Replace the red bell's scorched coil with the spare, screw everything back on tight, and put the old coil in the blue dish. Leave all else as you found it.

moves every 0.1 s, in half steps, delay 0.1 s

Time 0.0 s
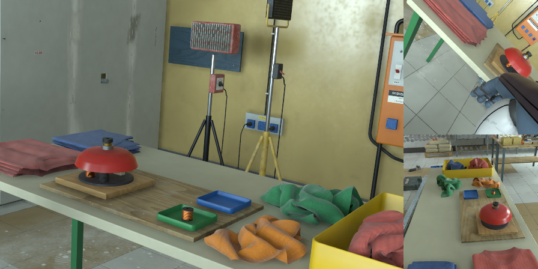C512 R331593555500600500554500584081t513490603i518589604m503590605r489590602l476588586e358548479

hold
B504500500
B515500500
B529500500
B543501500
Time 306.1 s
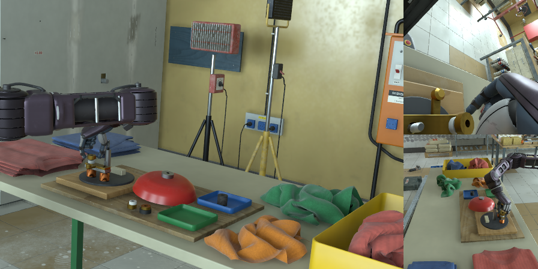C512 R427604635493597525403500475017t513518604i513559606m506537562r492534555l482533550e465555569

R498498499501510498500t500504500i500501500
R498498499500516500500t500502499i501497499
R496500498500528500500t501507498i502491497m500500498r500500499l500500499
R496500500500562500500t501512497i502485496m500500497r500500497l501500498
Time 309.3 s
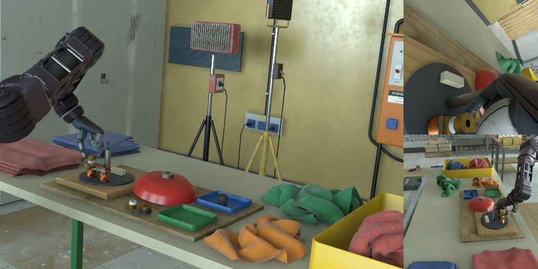C512 R427604636510596475593500536013t513521604i513557606m506538553r491536547l482535543e429525588

R494498494502392501500i500502500e587498449
R494498494502392501500t500499500i500502500m500499503r500499502l500500501e605526441
R497500494500392500500m500500505r500499503l501498503e600532436
R500500496500392500500i499501500m500500505r501497504l501498504
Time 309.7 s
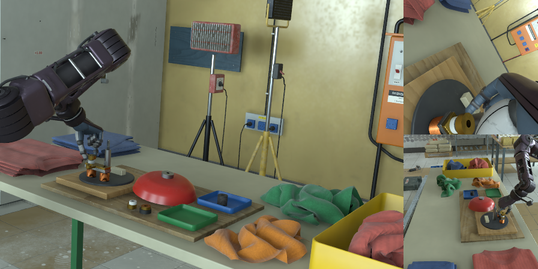C512 R426604635524597491532501595019t513517604i514560605m506537554r491535548l481535543e452527574

R500500496500394500500i499501500m500500505r500499505l500499502
R500502496499402502500m500499504l500500501
R501502494499410502500m500499504r500501503l500500501e528498461
R500500496499422502500r500500502
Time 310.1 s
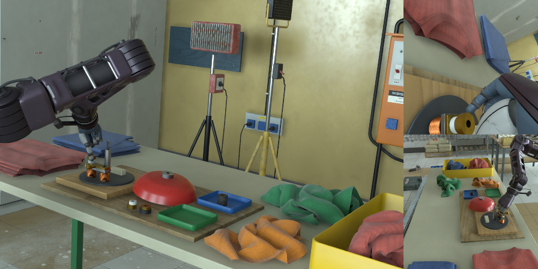C512 R426604635525597507468501595019t513517604i513561605m506537560r491534553l482533546e461528565

R502498501502438501500r500500502l500500501e501490489
R502496505502450501500l500500501
R502500501502454501500r500500501l501500501
R502500496500450500500l501500501
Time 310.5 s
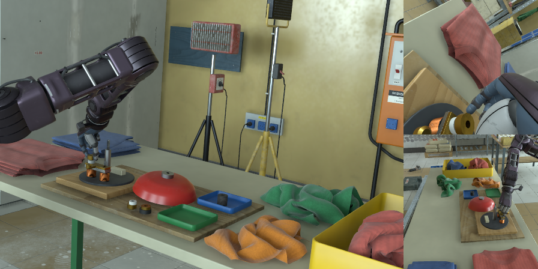C512 R426604635517597519425500567019t513517604i513561605m506536562r491534555l482533548e466532560

R502500496498436499500l501500501
R501500498500418500500l500500502
R500500500500402500500e494574528
R500500500502394501500
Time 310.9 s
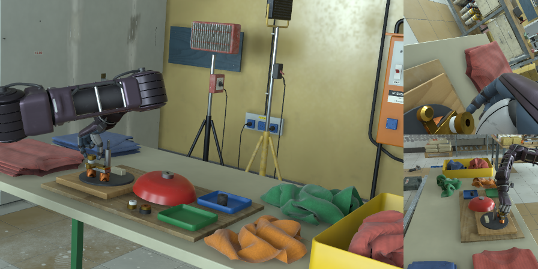C512 R427604635508597523405501531019t513517604i513561605m506536562r492534555l482533549e470547560

R497498501502414501500
R498500499500454500500
hold
hold
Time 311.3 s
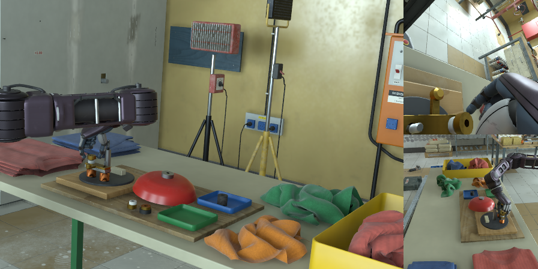C512 R427604635493597525403499475019t513517604i513561605m506536562r492534555l482533550e465555569

hold
R497500501501502498500t500504500i500495500
R497500501501506498500e503488495
R496498498501508498500t500504500i500495500e505488491
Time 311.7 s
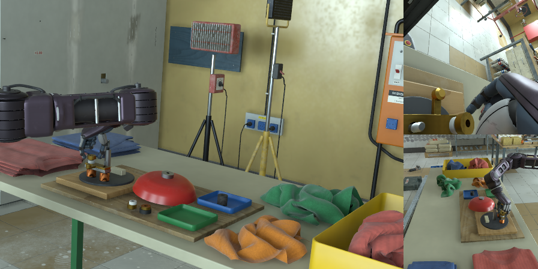C512 R427604635493597525403500475018t513518604i513560605m506536562r492534555l482533550e465555569

R496498498500510500500t499503500i500494500
R498500499500516500500t500503501i500499500
R497498501500526500500t500503500i500496499
R496500500501562498500t501508498i501490497m500500498r500500498l500500498
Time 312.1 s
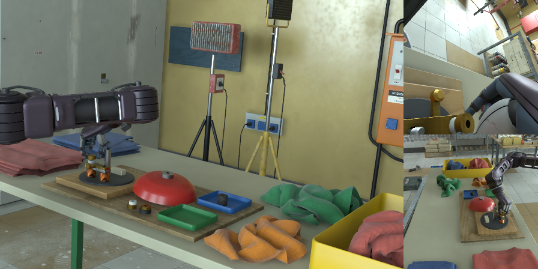C512 R427604635496597525401500485013t512522605i513557606m506536562r492534555l482533550e467553566

R495500502501594498500t501513496i502484495m500500497l501500498e525450454
R494498499502594501500r500500497
R495498502502574501500m500500497l501501498e494424486
R495498502502562501500m500500497r500500498
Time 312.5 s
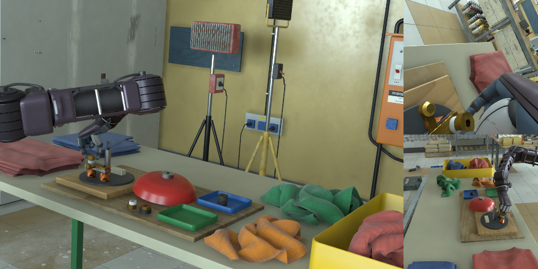C512 R426605635511597523409501542011t512523604i512555605m506537559r492534553l482533548e469541560

R495498502500558500500t502512496r500500498l500500498
R496498500500554500500m500500497r500500498l500500498e448410520
R496498498500550500500e470454513
R496498498499548502500m500500497r500500498l500500498e506512501
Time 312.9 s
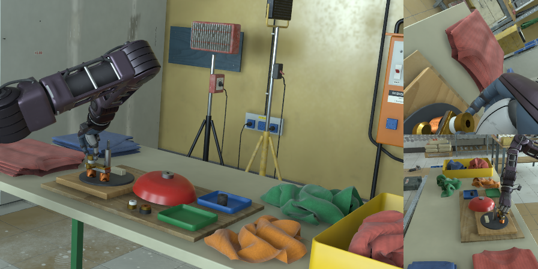C512 R426605635519596518429501571011t513522604i513554605m506537557r492534551l482533546e462527562

R497498501500548500500e523544499
R497498501500548500500
R497498501500566500500m500501499r500501498l500501499
R496498503500594500500
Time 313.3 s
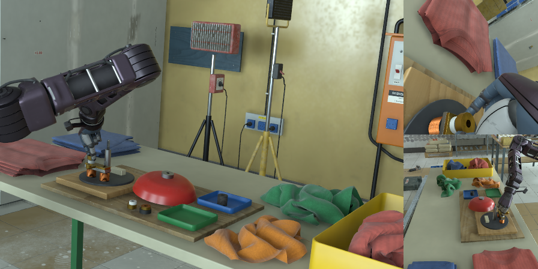C512 R426605635523597511456501590011t512523604i513555605m506537554r492533549l482534544e464531563

R498498504501616498500e446504566
R498498504501624498500e414478579
R498498504499626497500e388454578
R499498502499624497500e373452572
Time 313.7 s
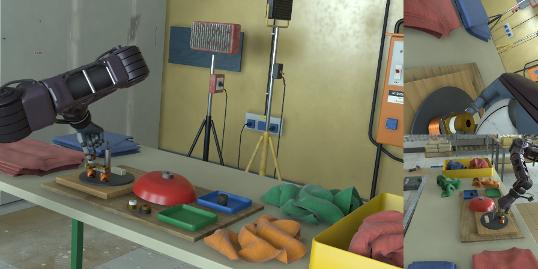C512 R427605635524597493528500596011t513522604i513555605m506538553r492534548l482535543e454531575

R501496503501624498500e388478560
R500498500500624500500e390494552
R498498499500594500500e410496536
R496496500500546500500
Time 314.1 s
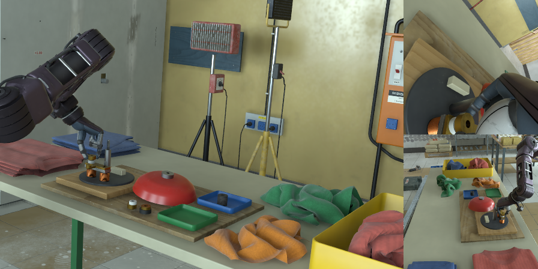C512 R427605635510597476592500539012t513522604i513554605m506538553r492534548l482535543e431525587

hold
hold
Rt503513497i502488496r500501500l500501499
R494498499497494501500t501506499i501494498
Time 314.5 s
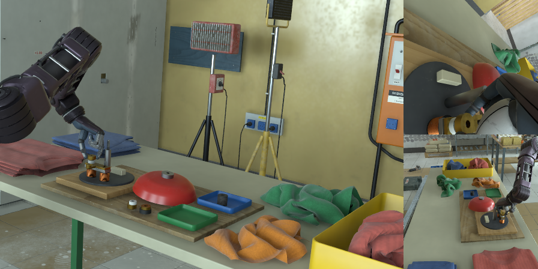C512 R427605635506597475598499520011t512522604i513554605m506538553r492534548l482535543e425525589

R494498499497482501500t500499500i500501500r500499500l500500501e512498495
R495498497497448501500t500497500i500502500r500499500l500499501e548500483
R495498497499414502500t499495500i500503500e570492467
R496498495501396503500e578488456
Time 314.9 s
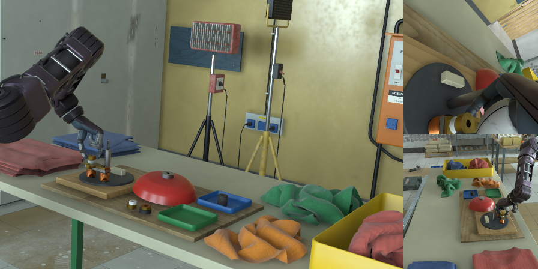C512 R427605636510596475593500536014t512521604i512557605m506538553r492534548l481535544e429525588

R494498494502390501500t500499500i500503500e587500449
R494500494500390500500t501500500m500499504r500500503l501499502e606528442
R496500495500392500500m500499506r500499503l501499503e603532435
R500500496501392503500m500499506r500500506
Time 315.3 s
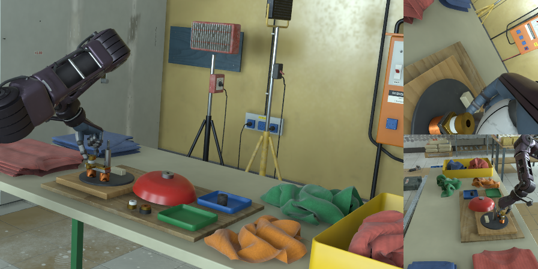C512 R426604635524596488542501591018t512518604i512560605m506537554r492534548l482534544e447525578

R498500495501392503500m499500505e563504434
R500500496499402502500m499500504l500500501e547506446
R500500496497410501500t500499501m500500502r500500502l500500501
R502502496499422502500m500500502l500500501
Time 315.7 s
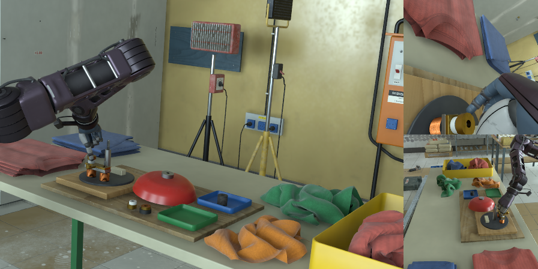C512 R426604635524597509460502592018t513518604i512561605m505536561r492534554l482533547e462528564

R502498501502438501500l500500501e504492488
R501496503503448499500l500500501
R500500500502452501500l500499502
R501500498500452500500
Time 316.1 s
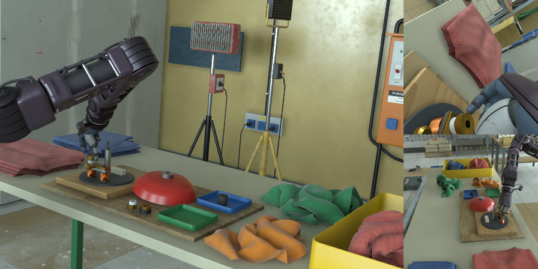C512 R426604635517597519425501566019t513517605i512561605m505536562r492534555l482533548e466532561

R501500498500436500500l500500501
R501500498500416500500
R501500498500404500500e494572528
R500500500502394501500
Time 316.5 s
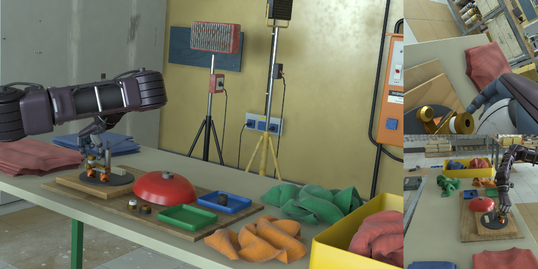C512 R427604635508597523405501531019t513517605i512561605m505536563r492534555l482533550e470547560

R497498501502414501500
R498500499500456500500
R498498499500486500500
R499500497
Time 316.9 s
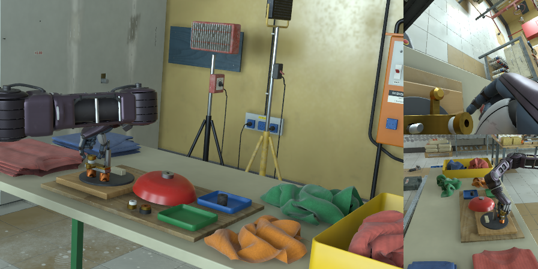C512 R427604635493597525403499476019t513517605i512561605m505536563r492534555l482533550e465555569

hold
hold
hold
R496498500499502497500t500506500i500494500
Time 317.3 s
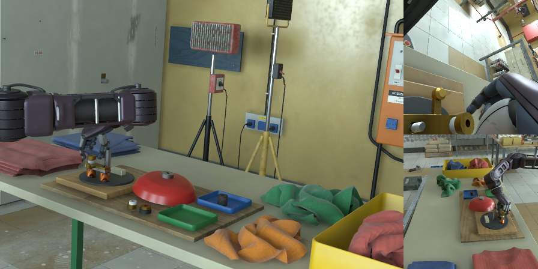C512 R427604635493597524403499475019t513517605i512561605m505536563r492534555l482533550e465555569

R496498500500504496500
R498500499501508498500t500506500i500494500
R498500499500510500500t500501500i500494500e506492489
R498500499500516500500t501504499i501496499
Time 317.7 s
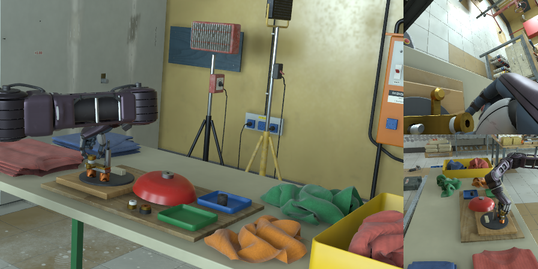C512 R427605635495597525402500479012t512522605i512556606m505536563r492534555l482533550e465554568

R496498500501528498500t501509497i501490497m500500498r500500499l501500499
R497500501501562498500t502516495i502486495m500500497r500500497l501500498
R496500500501594498500t502516495i502485495e525448454
R494498499502592501500m500500497l500500498
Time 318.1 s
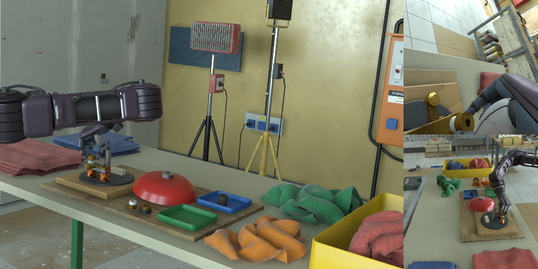C512 R427605635504597525401501511010t512523604i512555605m505536560r492534553l482533548e468552564

R493498501502574501500t502513496i503484495m500500497r500500498l500500498
R495498502502562501500t502514496r500500498e477416501
R495498502501558498500m500500497r500500498l500500498
R496498500500554500500e447408522
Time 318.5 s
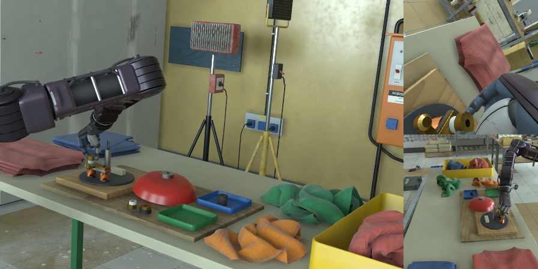C512 R427605635518596520423501564010t512523604i514555605m505536557r492533551l482533546e465531561

R495498497499550502500m500500497r500500498l500501498e474460511
R495498497499548502500e506514501
R496498500500546500500e522544498
R497498501501548498500t504515496m500501498r499501499l500501499e519548503
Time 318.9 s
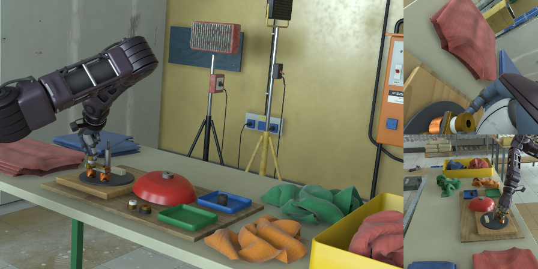C512 R426605635522597513448501585010t511523604i513555605m505536554r492533549l482534544e463529563

R497498501501568498500
R496498503500596500500
R495498504502616501500e442498569
R497498505501624498500t503514496r500501499e413472581
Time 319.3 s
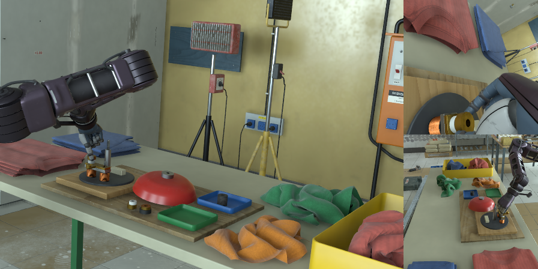C512 R426605635526597500496501600010t512523604i513555605m505537553r491534548l482535543e462534567

R498498504499626497500e384450581
R498498504499624497500e371450571
R501498503501626498500e385478561
R501498503501624498500e390496552
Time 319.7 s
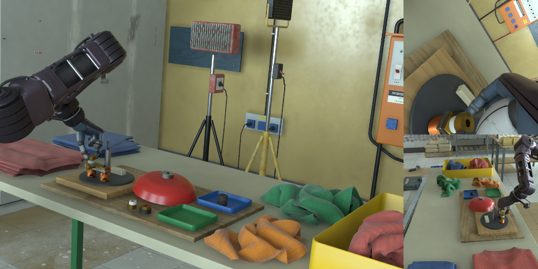C512 R427605635516597479581500559011t512523604i514554605m505537553r491535547l482535543e436525585

R499498502500594500500e412500537
R495498502500546500500
Rt505515496i501486496r500501499
hold
